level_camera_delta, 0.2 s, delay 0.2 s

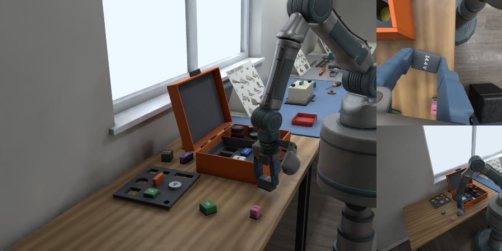R 280 623 1193, 17 97 16, 69 0 -72, 55. Base. Camera 685, -1 32 95, 100 3 0

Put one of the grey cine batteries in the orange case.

R484421537500493500491 B500500500
